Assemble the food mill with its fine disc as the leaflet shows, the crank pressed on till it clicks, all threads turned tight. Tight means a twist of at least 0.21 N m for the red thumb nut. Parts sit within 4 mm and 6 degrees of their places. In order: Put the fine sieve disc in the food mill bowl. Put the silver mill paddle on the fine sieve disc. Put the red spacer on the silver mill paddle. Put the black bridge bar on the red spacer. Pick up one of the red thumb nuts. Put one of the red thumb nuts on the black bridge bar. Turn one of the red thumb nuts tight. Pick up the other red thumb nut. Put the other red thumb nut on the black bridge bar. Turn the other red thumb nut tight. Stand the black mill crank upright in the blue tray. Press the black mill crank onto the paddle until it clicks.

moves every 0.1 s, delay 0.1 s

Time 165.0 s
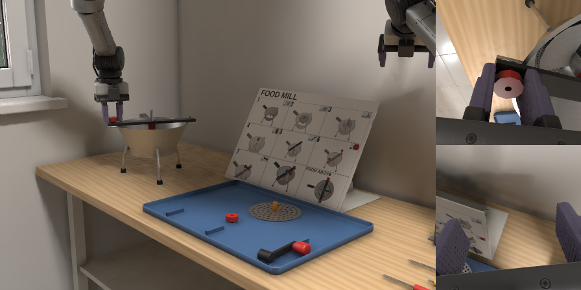C514 R611524548528570566592500462094e623535452 L422572620500600500596500527029e425473557

L500500500500553500500e501499501
L500500500500553500500
L500500500500554500500
L500500500500554500500
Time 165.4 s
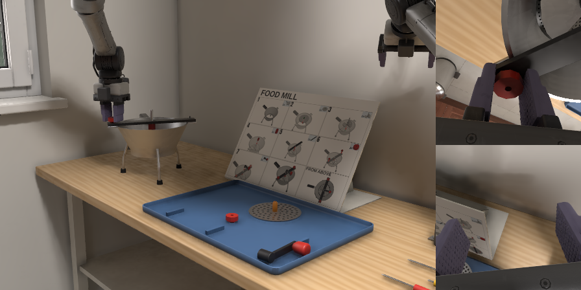C514 R611524548528570566592500462094e623535452 L422572619500600500587500451029e425473557

L499500500500554500500
L499500500500554500500
L499500500500552500500e501498503
L499500500500543500500
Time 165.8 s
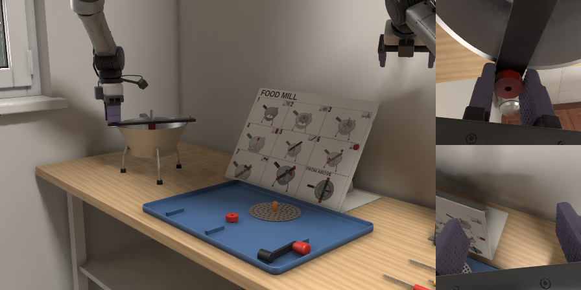C514 R611525548528570566592500462094e623535452 L422572619500600500527500404029e424474557

L499500500500533500500
L499500500500530500500
L499500501500531500500
L499500500500528500500
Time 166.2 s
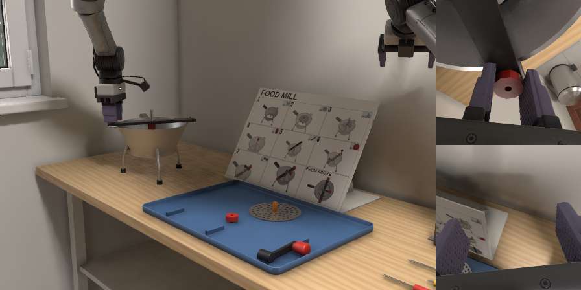C514 R611525548528570566592500462094e623535452 L422572619500600500473500404029e425473557

L500500500500523500500
L500500500500514500500
hold
hold
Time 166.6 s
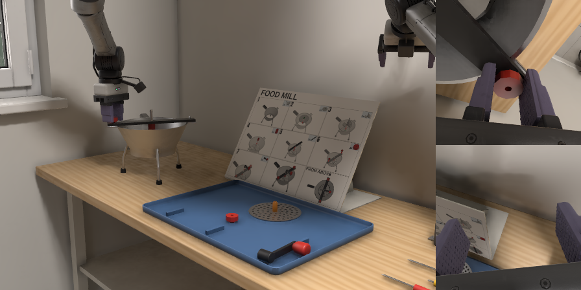C514 R611525548528570566592500462094e623535452 L422572619500600500444500417029e425474557

L500500500500501500515
hold
hold
hold
L500500500500501500500
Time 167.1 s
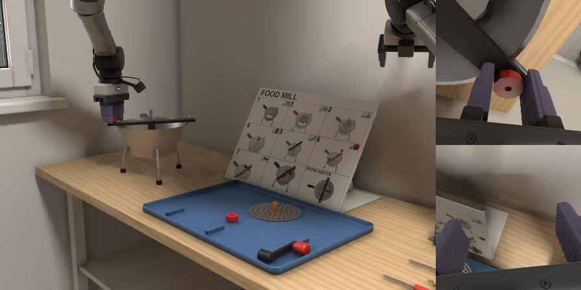C514 R611525548528570566592500462094e623535452 L422572619500600500443500418036e425474557

hold
hold
hold
L500488500
L501475499500499500540
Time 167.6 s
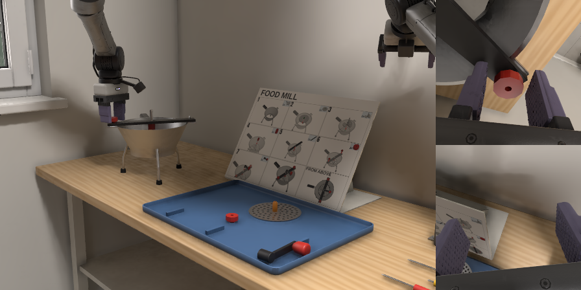C514 R611525548528570566592500462094e623535452 L422572619500600500443500418044e425474557

L503466496500496500540
L509468490500492500540
L520485478500489500540
L530504467500488500539
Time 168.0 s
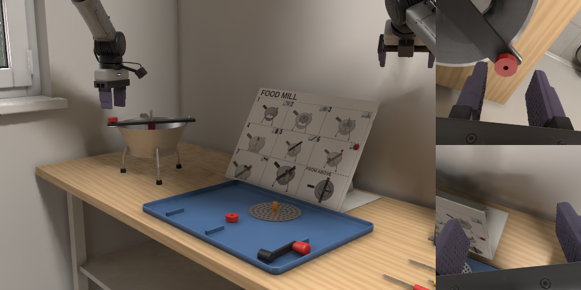C514 R611524548528570566592500462094e623535452 L424560617500600500448500415047e418464553

L536515460499488500500
L536516460499488499500
L535515460500488499500
L535515460500488500500
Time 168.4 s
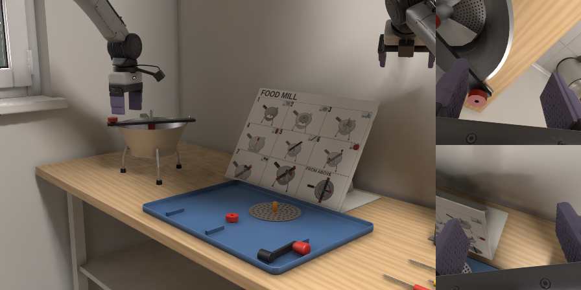C514 R611525548528570566592500462094e623535452 L437564602500600500463500407083e414461549

L535516461500488500500
L536517461500488500500
L535518461499488499500
L534519462499488499500
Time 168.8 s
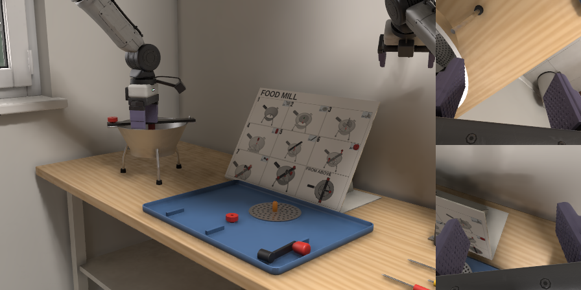C514 R611525548528570566592500462094e623535452 L452571585499600500480500402086e414463547

L534520462500488500500e508519504
L534520462500488500500e510521505
L534520463500488500500
L534521462500488500500
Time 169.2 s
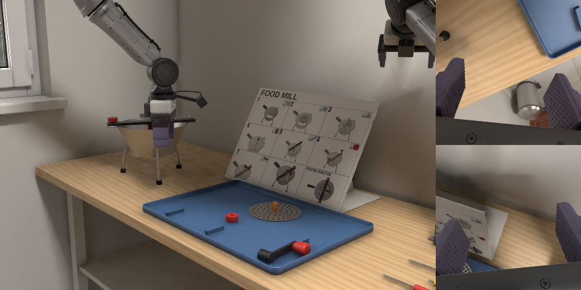C514 R611525548528570566592500462094e623535452 L467579569500600500497500400086e417471549

L534521462500488500500
L534521462500488500500
L534521462500489500500
L534521462500489500500
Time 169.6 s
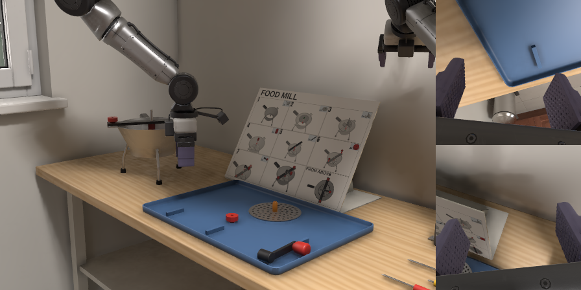C514 R611524548528570566592500462094e623535452 L481588553500600500515500401086e423484548

L534520463500488500500
L533520463500488500500
L532520464500489500500
L530518467500490500500
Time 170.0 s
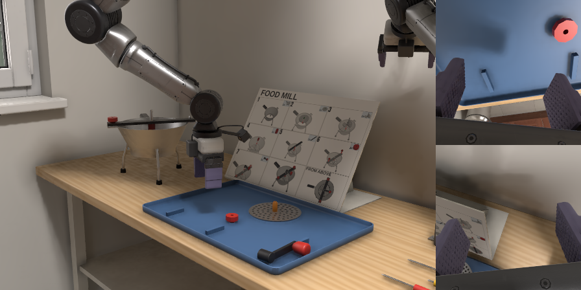C514 R611524548528570566592500462094e623535452 L495597537500600500532500405086e431500542

L523514474500492500500
L515509483500495500500
L507504492500497500500
hold
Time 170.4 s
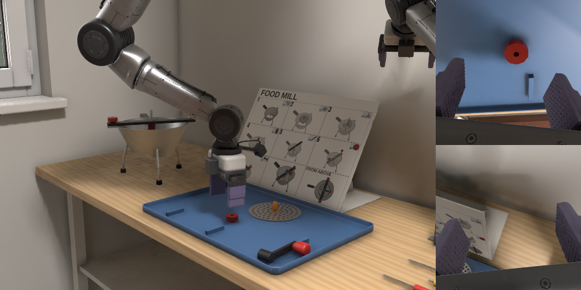C514 R611525548528570566592500462094e623535452 L506603526500600500543500410086e438511536

hold
hold
L502506501500492500461e504503500
L504513502500484500500
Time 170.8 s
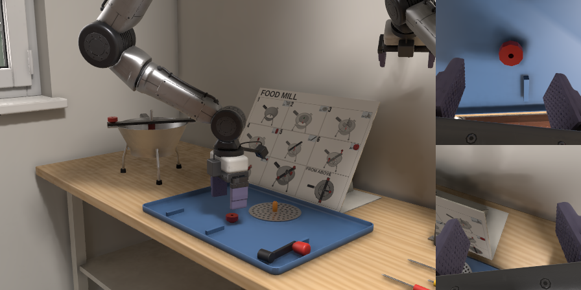C514 R611525548528570566592500462094e623535452 L506603525500600500545500411086e439512535

L506516501500482499500
L504517500500485500500
L502519501500491500500
L501520501
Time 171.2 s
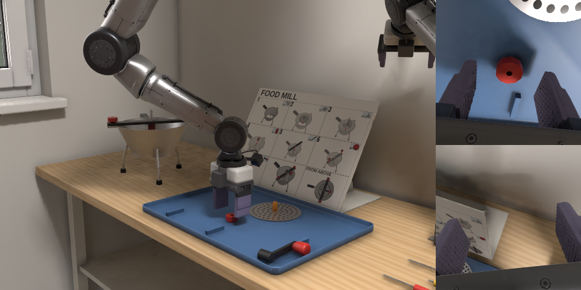C514 R611525548528570566592500462094e623535452 L508610526500600500564500424059e442515532

L500513501
hold
L500500500
L500500500500500500460
L500500500500500500460
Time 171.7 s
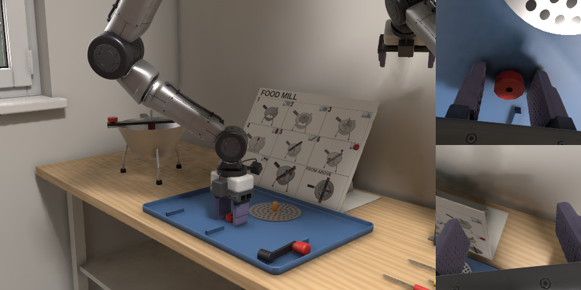C514 R611525548528570566592500462094e623535452 L508615526500600500565500424047e444518531

L500500500500500500460
hold
hold
L500500500500500500462
hold
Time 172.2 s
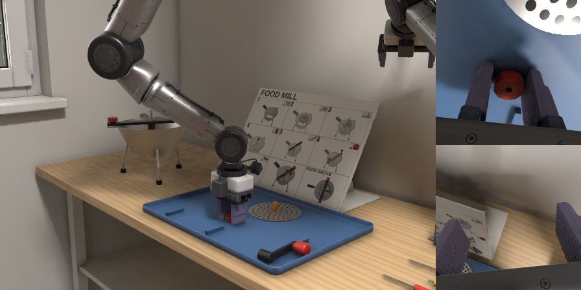C514 R611525548528570566592500462094e623535452 L508615526500600500565500424030e444518531

hold
hold
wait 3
L500489500
L500478500500498500500
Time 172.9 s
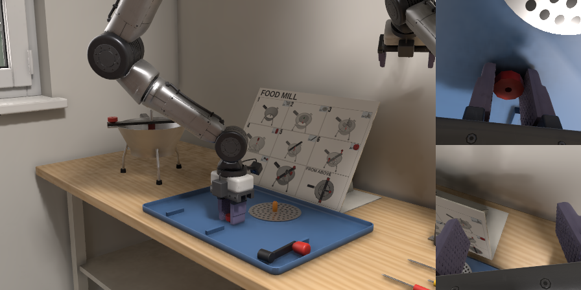C514 R611525548528570566592500462094e623535452 L508615526500600500565500424029e444518531

L499470503500490500500
L498468508500481500500
L493471523500474500500
L489476538500470500500e485483510
